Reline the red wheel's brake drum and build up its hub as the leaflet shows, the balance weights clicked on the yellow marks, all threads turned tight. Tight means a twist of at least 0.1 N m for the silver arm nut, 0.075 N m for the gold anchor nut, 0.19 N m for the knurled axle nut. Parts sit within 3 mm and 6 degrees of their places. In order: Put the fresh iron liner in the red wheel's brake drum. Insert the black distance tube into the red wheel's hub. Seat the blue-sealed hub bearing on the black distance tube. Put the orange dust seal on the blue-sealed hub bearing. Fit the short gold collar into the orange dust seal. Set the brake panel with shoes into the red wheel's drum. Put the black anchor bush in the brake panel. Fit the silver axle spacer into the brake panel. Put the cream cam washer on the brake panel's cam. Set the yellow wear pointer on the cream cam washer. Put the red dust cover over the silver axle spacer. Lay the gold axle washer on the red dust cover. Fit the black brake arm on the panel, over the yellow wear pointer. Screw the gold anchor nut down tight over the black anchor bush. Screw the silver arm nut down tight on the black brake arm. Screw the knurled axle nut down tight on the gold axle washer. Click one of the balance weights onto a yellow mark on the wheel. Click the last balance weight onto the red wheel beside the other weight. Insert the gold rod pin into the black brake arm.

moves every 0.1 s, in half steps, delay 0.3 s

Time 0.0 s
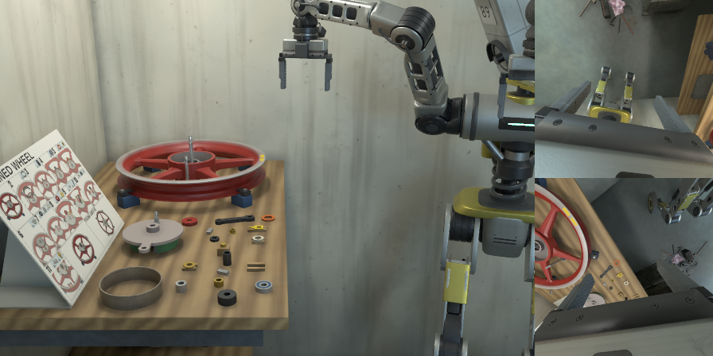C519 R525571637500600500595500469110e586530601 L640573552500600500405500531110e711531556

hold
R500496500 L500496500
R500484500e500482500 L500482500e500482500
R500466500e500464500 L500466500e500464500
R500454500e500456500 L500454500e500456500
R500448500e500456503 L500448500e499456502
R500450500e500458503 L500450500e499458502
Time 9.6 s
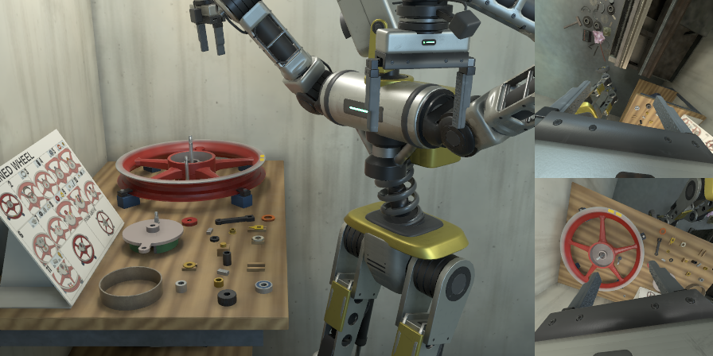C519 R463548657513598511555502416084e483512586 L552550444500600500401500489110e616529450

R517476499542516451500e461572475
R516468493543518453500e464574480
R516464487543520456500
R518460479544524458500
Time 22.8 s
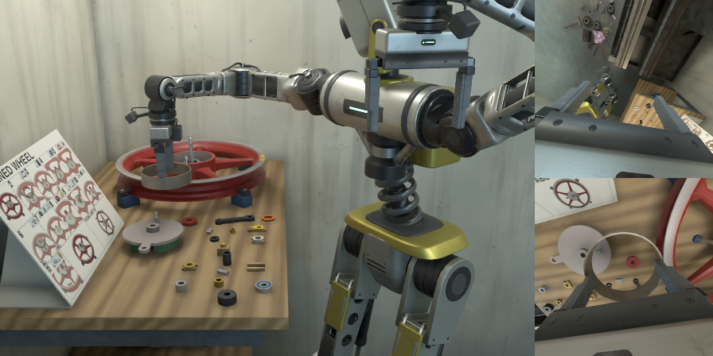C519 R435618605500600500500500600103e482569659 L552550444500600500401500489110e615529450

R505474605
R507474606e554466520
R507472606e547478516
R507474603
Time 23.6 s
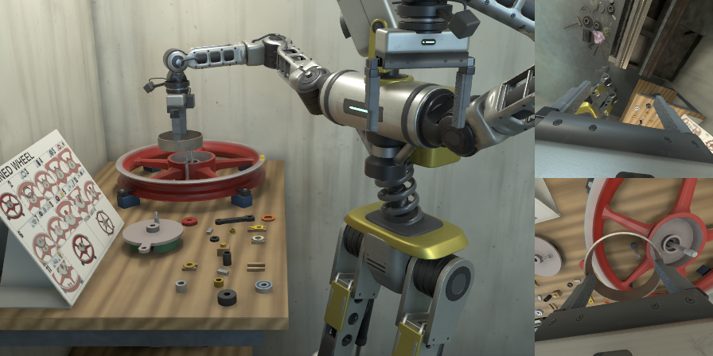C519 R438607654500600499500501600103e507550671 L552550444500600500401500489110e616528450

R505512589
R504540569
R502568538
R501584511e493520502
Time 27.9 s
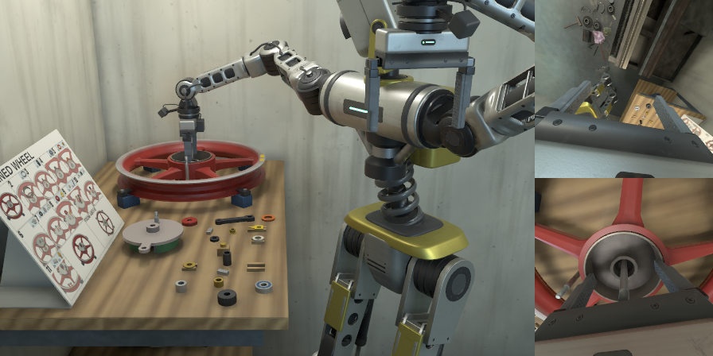C519 R440633684500600500501500600103e507554672 L552550444500600500401500489110e615529450

hold
hold
R501502498500500500490
R501502498500500500490
R500500500500500500495
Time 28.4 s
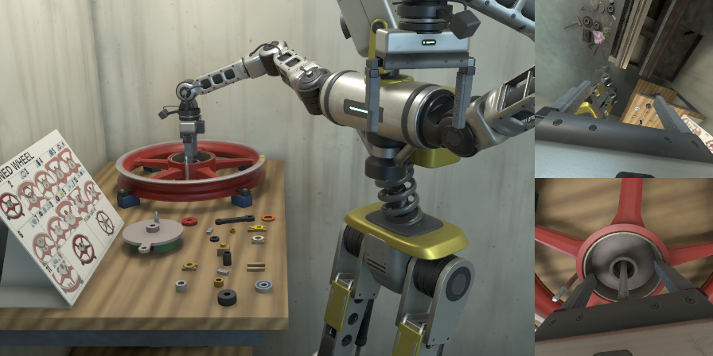C519 R440634684500600500501500600103e507555672 L552550444500600500401500489110e615529450

hold
hold
hold
hold
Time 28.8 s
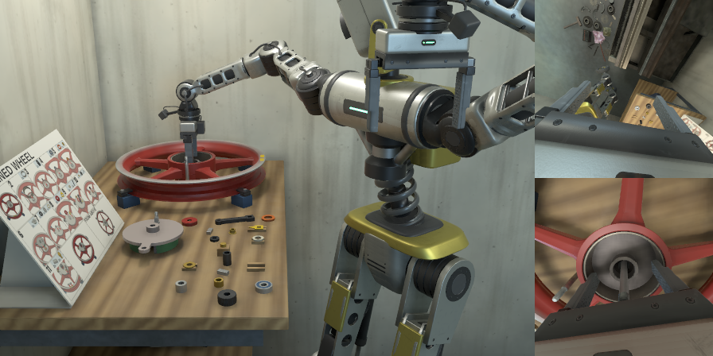C519 R440634684500600500501500600093e507554672 L552550444500600500401500489110e615529450

hold
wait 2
R500480500
R500456500
R500430500
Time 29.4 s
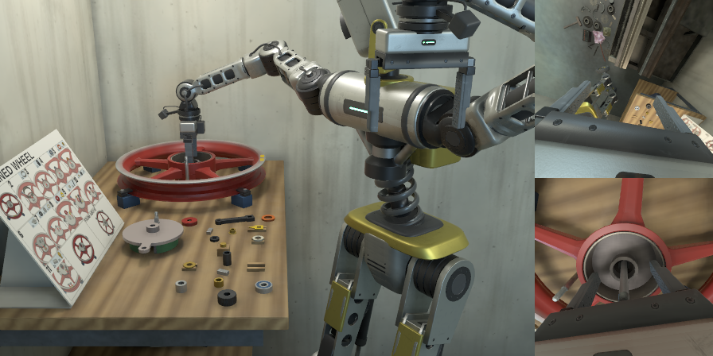C519 R440634684500600500501500600088e507554672 L552550444500600500401500489110e615529450

R500410497
R502402491e519486503
R507410480
R514442446
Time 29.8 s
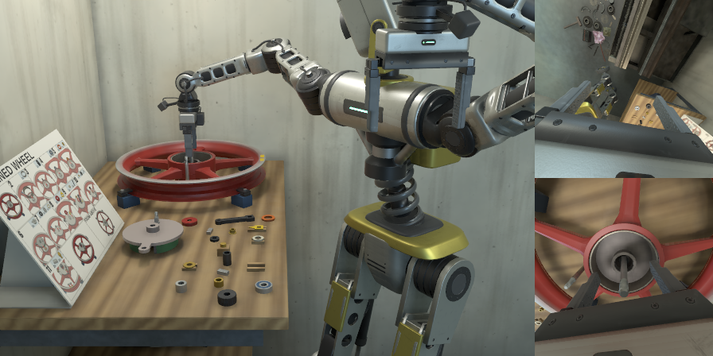C519 R440628684500600500501500600088e509552672 L552550444500600500401500489110e615529450

R523480415500500500460
R526504399500500500460
R528514397498500499460
R528522397498500499486e504500501
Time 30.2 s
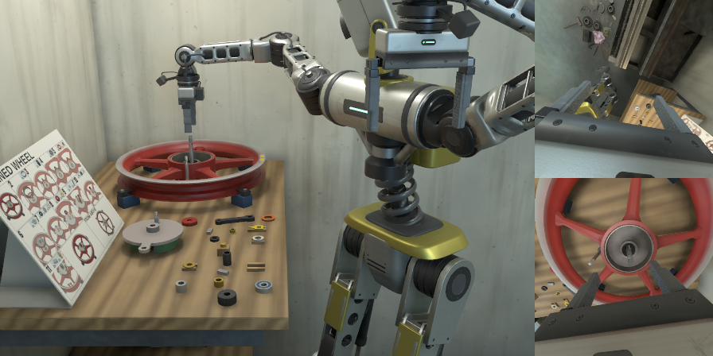C519 R442607678500600500501500600088e513548673 L552550444500600500401500489110e615529450

R526526399e499506502
R526526399
R526524399
R528524400
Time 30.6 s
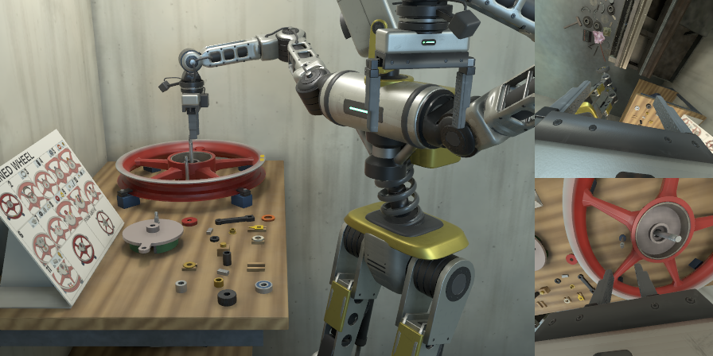C519 R447608659500600500501500600038e517546673 L552550444500600500401500489110e615528450

R528526400
R528526400
R528524400
R528524400
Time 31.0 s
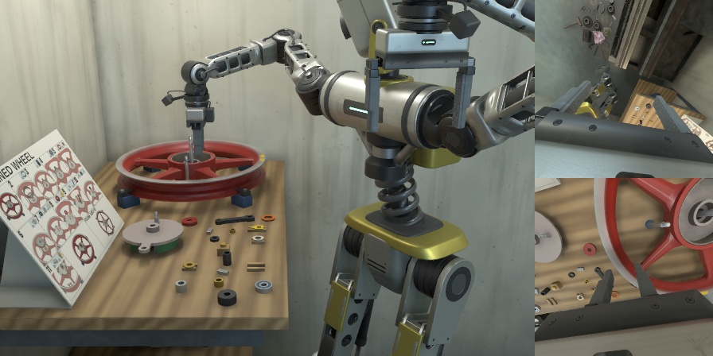C519 R453615634500600500501500600038e513547672 L552550444500600500401500489110e615529450

R525524400
R525526400
R528526400
R528524400
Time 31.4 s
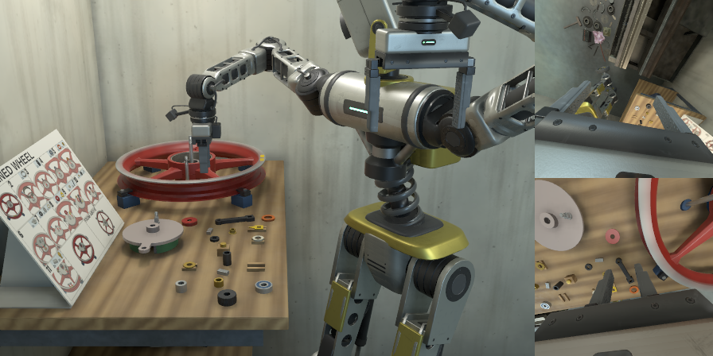C519 R459620612500600500501500600038e501553669 L552550444500600500401500489110e615529450

R525524400e423582426
R525524400
R528526400
R529528401
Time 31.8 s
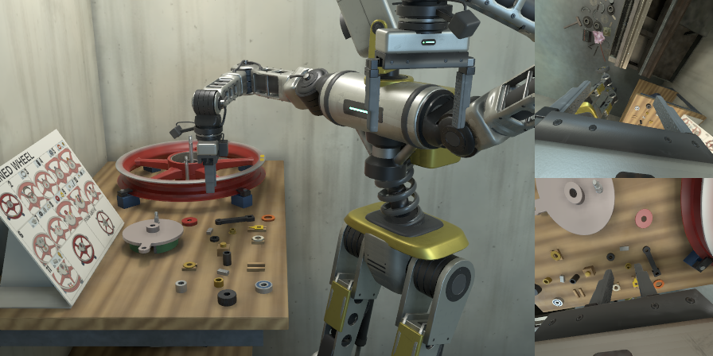C519 R465626590500600500500500600038e483570659 L552550444500600500401500489110e615529450

R526530402
R524534407
R522536419
R516532445
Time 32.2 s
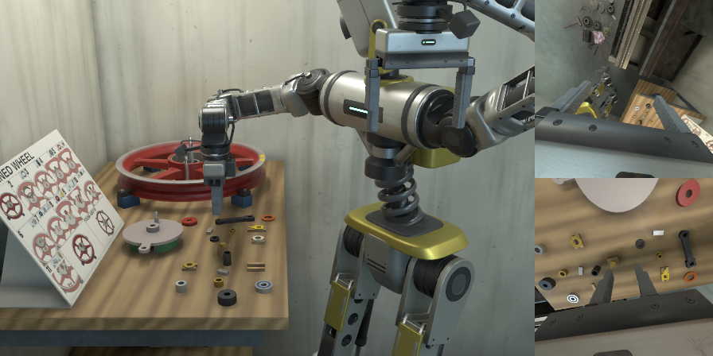C519 R471631568500600500501500600038e469586639 L552550444500600500401500489110e615529450

R509526471
R503516490
hold
hold
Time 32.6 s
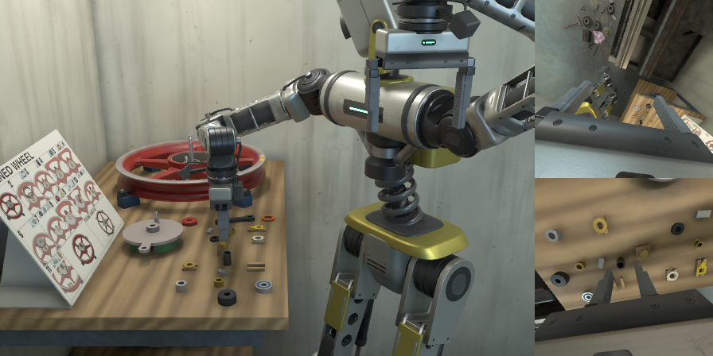C519 R475638551500600501501499600038e466596621 L552550443500600500401500489110e615529450

hold
hold
R500510500
R502522501
R502532501500502500500
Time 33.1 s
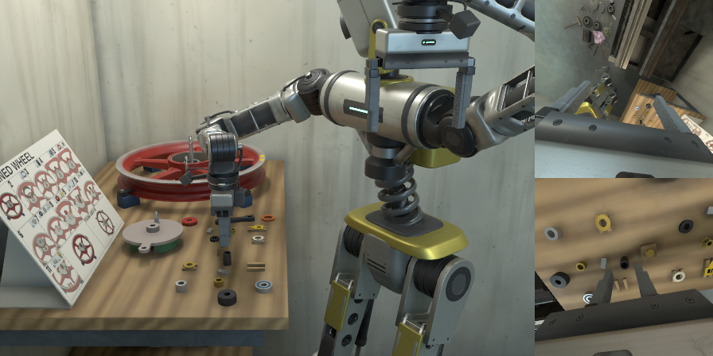C519 R476641549500600500501500600038e466597620 L552550444500600500401500489110e615529450

R502536501
R502528501
R501518498
hold
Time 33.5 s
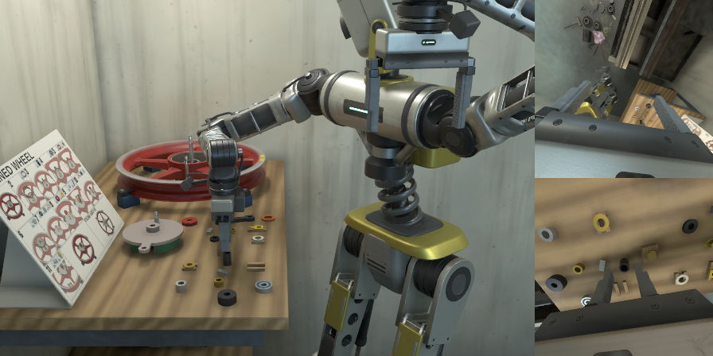C519 R476644549500600500501500600038e467599620 L552550444500600500401500489110e615529450

R500502500
R500500500500500500462
hold
hold
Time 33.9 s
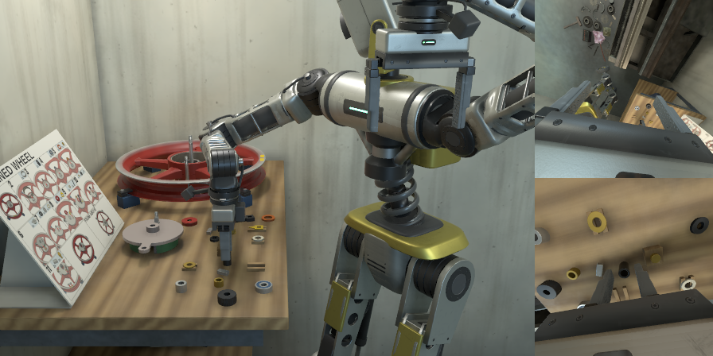C519 R476650549500600500501500600038e468600621 L552550444500600500401500489110e615529450

hold
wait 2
R500482500
R499460504
R493442523
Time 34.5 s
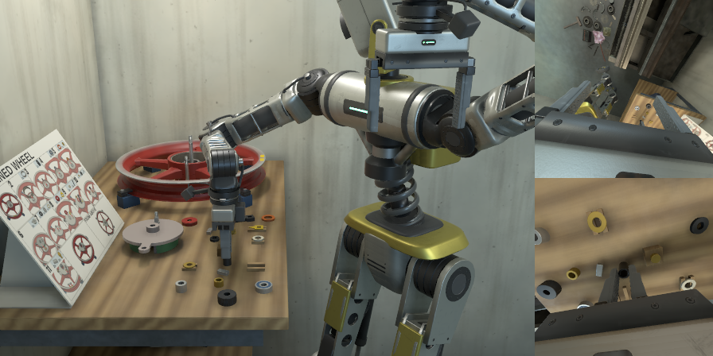C519 R476650549500600500501500600018e468600621 L552550444500600500401500489110e615529450

R487434546
R480440570
R477452585
R476462593
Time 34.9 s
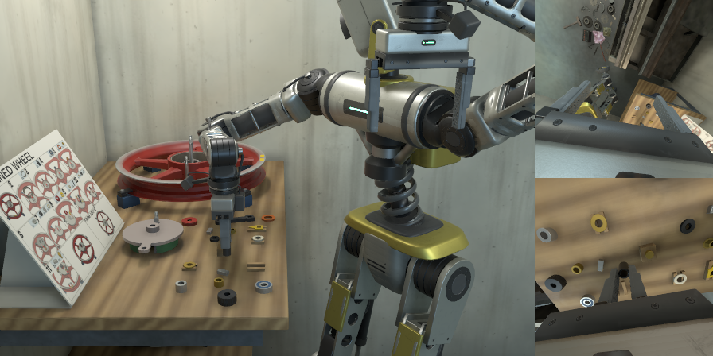C519 R476642551500600500501500600018e466597622 L552550443500600500401500489110e615529450

R476468595
R475472597
R472474597
R472474597
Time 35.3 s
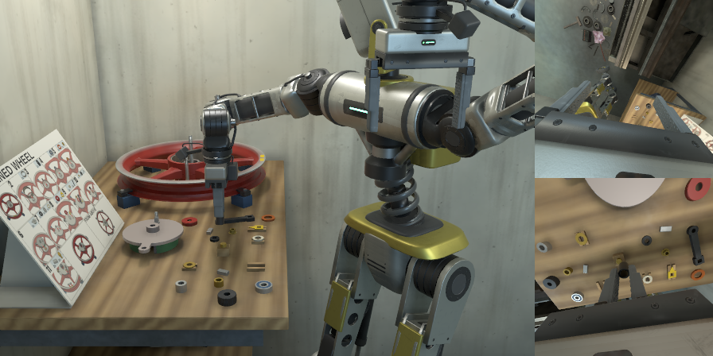C519 R471631569500600500502500600018e470586641 L552550444500600500401500489110e615529450

R473474596
R475474597
R474474598e581434543
R474472598e576446531
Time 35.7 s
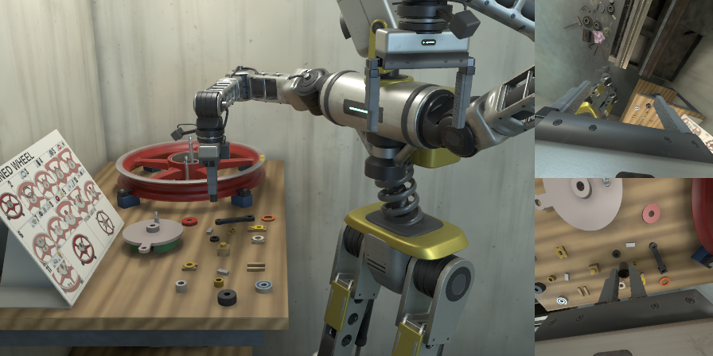C519 R465625590500600500501500600018e484569660 L552550444500600501401500489110e615529450

R472474597
R473474596
R473474596
R474474598
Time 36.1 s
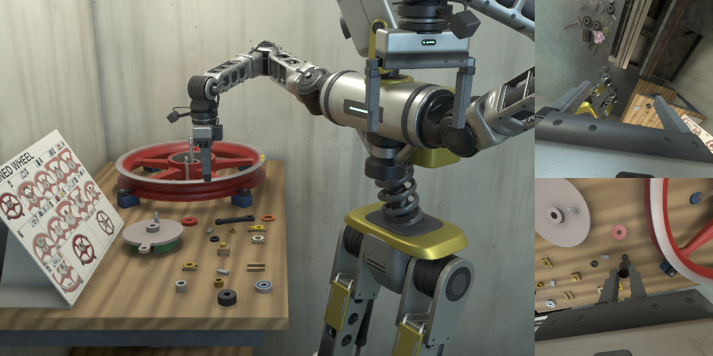C519 R459619612500600500502500600018e502553670 L552550444500600500401500489110e615529450

R474474598
R475474597e527494505
R475474597e517502504
R472474597
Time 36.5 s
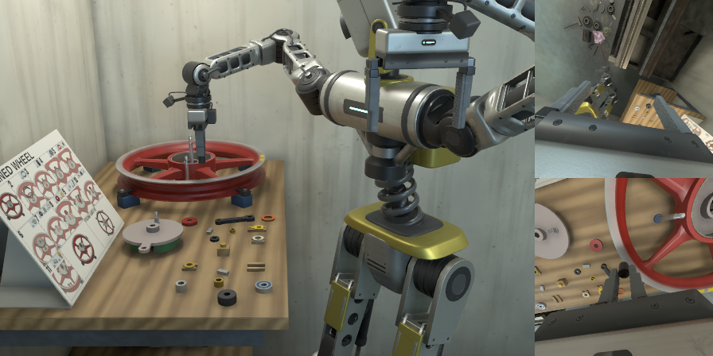C519 R454613633500600500502500600018e513546672 L552550444500600500401500489110e615529450

R472476597
R475478597
R475480597
R473488593
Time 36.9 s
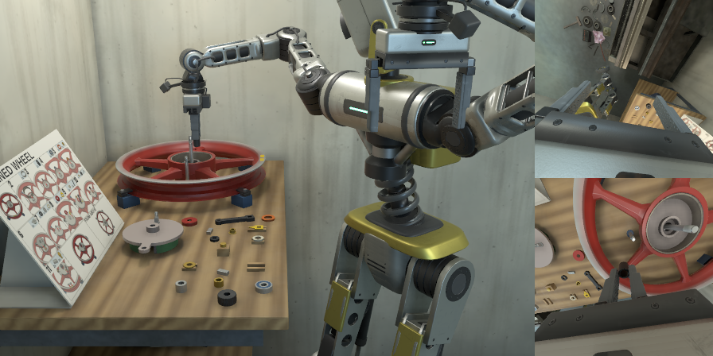C519 R449608652500600499502501600018e517545673 L552550444500600500401500489110e615529450

R475496584
R483508557
R492518528
R498516509
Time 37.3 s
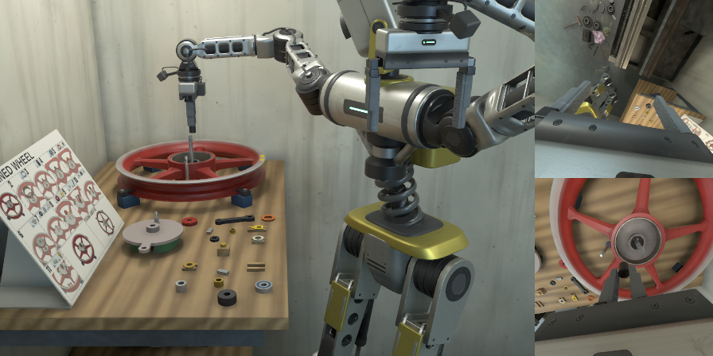C519 R442603676500600499502501600018e514546672 L552550444500600500401500489110e615529450

R499508502
R500506500
hold
R498502499
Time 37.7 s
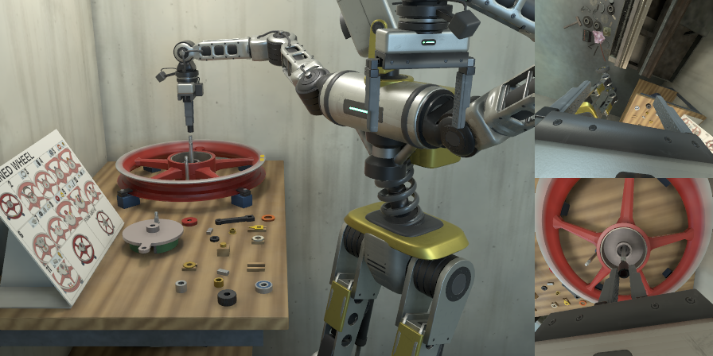C519 R440606685500600500501500600018e511548672 L552550444500600500401500489110e615529450

hold
R500500500
hold
hold
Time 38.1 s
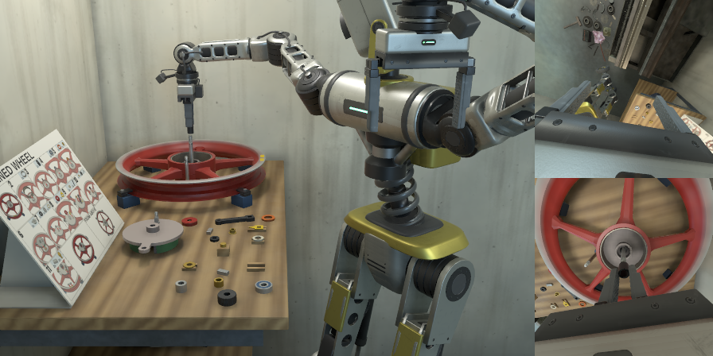C519 R440607685500600500501500600018e511548672 L552550444500600500401500489110e615529450

R500502500
R498504499
R497504497
hold
R500504500
R500508500
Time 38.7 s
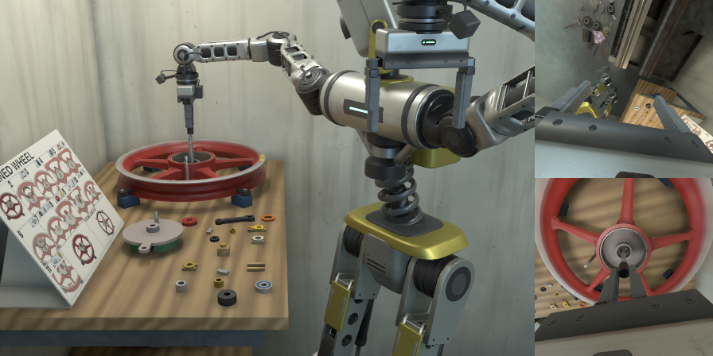C519 R440607684500600500502500600018e511548672 L552550444500600500401500489110e615529450

R500510500e500510503
R500510500
R500506500
R500502500
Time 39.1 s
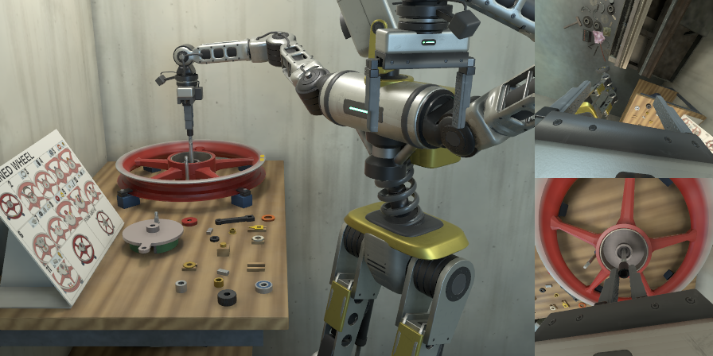C519 R440608684500600500502500600018e511548672 L552550444500600500401500489110e615529450

hold
hold
R500516500
R500532500
R500548500
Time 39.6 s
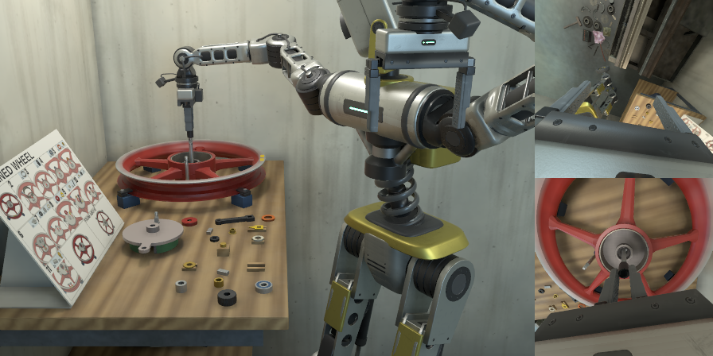C519 R440610684500600500502500600018e511550672 L552550444500600500401500489110e615529450

R500556500
R501560498
R501560498
R500554500
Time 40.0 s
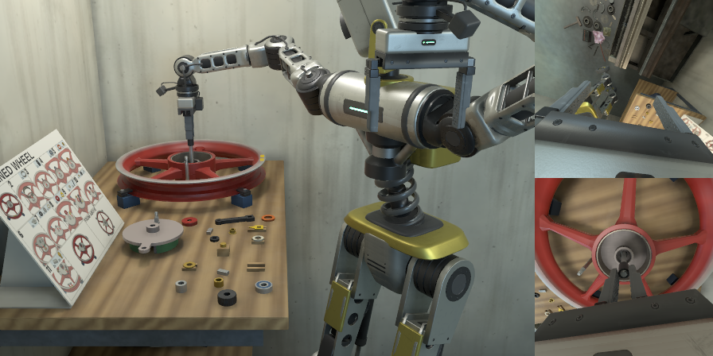C519 R440618684500600500502500600018e510551672 L552550444500600500401500489110e615529450

R500546500
R500532500
R500520500
R500512500
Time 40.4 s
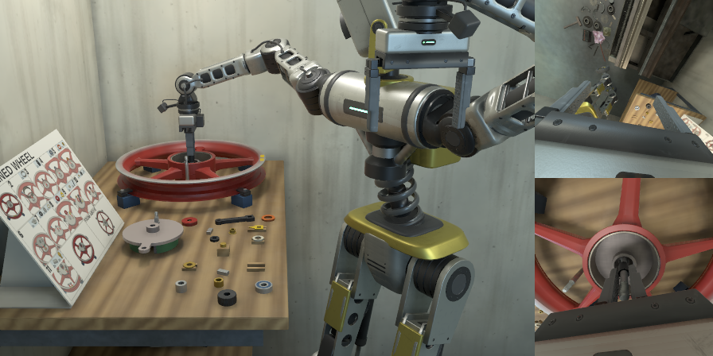C519 R440630684500600500501500600018e508553672 L552550444500600500401500489110e615529450

R500510500
R500506500
hold
hold
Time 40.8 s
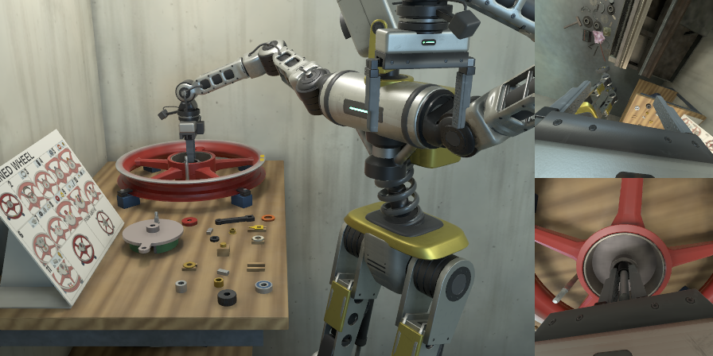C519 R440634684500600500501500600018e506554672 L552550444500600500401500489110e615529450

R500502500500500500510
hold
hold
hold
hold
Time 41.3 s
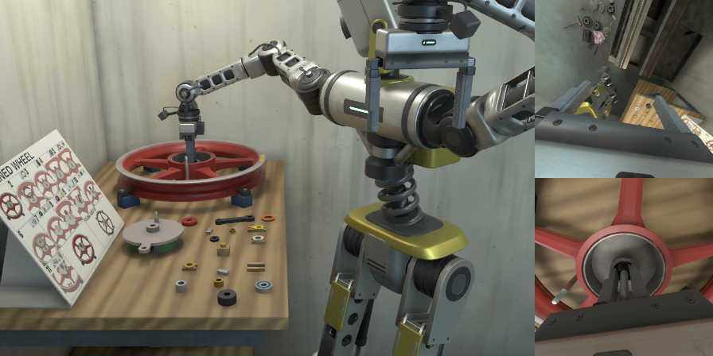C519 R440635684500600500502500600029e506554672 L552550444500600500401500489110e615529450

hold
R500484500
R500460500
R502428501e522490505
